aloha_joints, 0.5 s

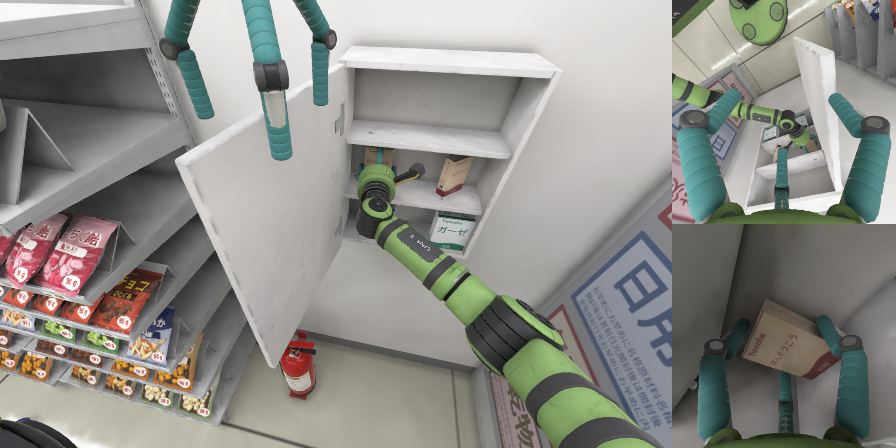R joints 60 -2 -63 60 -35 -49 -68, 754 42 63, 100 6 0, 5 -86 -50, 82. L joints 159 28 -112 90 -31 106 -122, 330 116 320, 0 0 -100, 0 100 0, 102. Torso joints 945. Camera 131 18 409, 72 16 -68, 21 -98 0
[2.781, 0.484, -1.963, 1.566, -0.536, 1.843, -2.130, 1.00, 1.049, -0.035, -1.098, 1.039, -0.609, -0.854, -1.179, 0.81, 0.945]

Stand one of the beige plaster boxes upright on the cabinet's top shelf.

[2.782, 0.484, -1.963, 1.567, -0.535, 1.843, -2.129, 1.00, 0.953, 0.064, -1.109, 1.380, -0.575, -1.043, -1.296, 0.76, 0.945]
